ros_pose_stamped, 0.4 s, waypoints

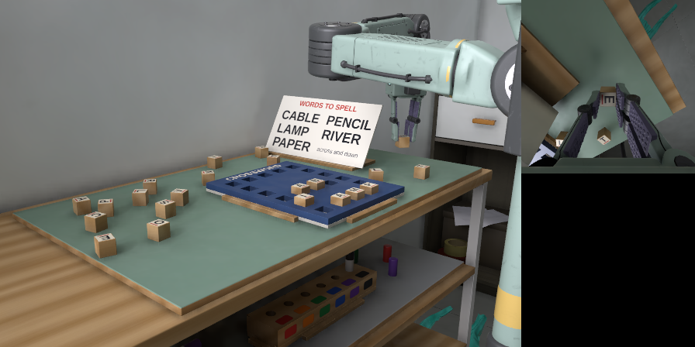R 754 -174 86, 1 0 -100, -23 -97 0, 25. Base. Camera -298 618 335, 90 -36 -27, -37 -93 -1
pose: {position: {x: 0.7535, y: -0.1742, z: 0.0859}, orientation: {x: -0.993, y: 0.116, z: -0.005, w: 0.001}}
gripper: {position: 0.0249}
base: {forward: 0.0000, left: 0.0000, turn_left: 0.000}

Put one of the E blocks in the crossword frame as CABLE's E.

pose: {position: {x: 0.6937, y: -0.1342, z: 0.0993}, orientation: {x: -0.976, y: -0.219, z: -0.001, w: 0.000}}
gripper: {position: 0.0161}
base: {forward: 0.0005, left: 0.0003, turn_left: 0.000}
